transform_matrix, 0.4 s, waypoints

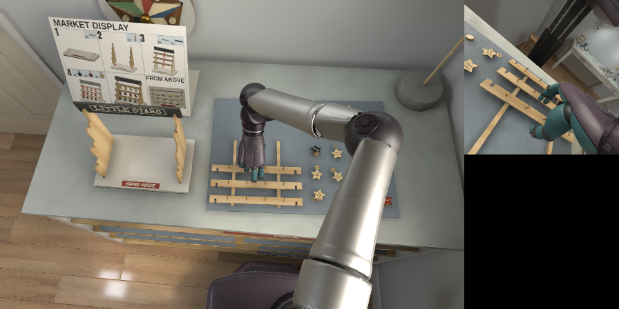R 477 98 50, 0 0 -100, -100 -4 0, 56, tips 15 11 125, 24 82 125, 6 82 125, -10 40 66, -22 39 59. Base. Camera 124 109 988, 38 7 -92, 9 -100 -4
matrix: 0.044 -0.999 -0.003 0.477 -0.999 -0.044 -0.001 0.098 0.001 0.003 -1.000 0.050; gripper: 0.056; thumb: 0.015 0.011 0.125; index: 0.024 0.082 0.125; middle: 0.006 0.082 0.125; ring: -0.010 0.040 0.066; little: -0.022 0.039 0.059
base: 0.000 0.000 0.000

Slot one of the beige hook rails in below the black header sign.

matrix: 0.043 -0.999 0.000 0.476 -0.999 -0.043 -0.002 0.098 0.002 0.000 -1.000 0.048; gripper: 0.040; thumb: 0.015 0.023 0.125; index: 0.024 0.071 0.125; middle: 0.006 0.071 0.125
